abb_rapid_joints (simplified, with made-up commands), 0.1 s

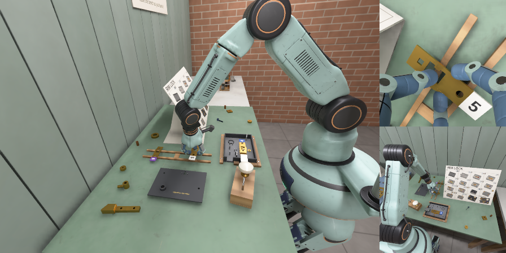R joints -9 30 108 -34 42 -55, 454 -18 39, 1 -35 -94, -2 93 -35, 23, tips 0 -15 143, 20 8 146, -20 8 146. Torso joints 274. Base. Camera 317 599 524, 21 -85 -49, -98 -21 -6
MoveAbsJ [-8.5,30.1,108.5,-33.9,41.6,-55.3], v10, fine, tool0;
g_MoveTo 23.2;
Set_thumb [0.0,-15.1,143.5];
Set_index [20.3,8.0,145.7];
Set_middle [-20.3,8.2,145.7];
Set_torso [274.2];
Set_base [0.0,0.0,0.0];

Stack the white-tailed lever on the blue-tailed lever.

MoveAbsJ [-8.5,29.6,108.5,-33.7,42.0,-55.7], v20, fine, tool0;
g_MoveTo 8.3;
Set_thumb [0.0,-15.2,143.1];
Set_index [10.3,6.1,142.0];
Set_middle [-11.0,6.3,141.8];
Set_base [-0.2,0.1,0.0];
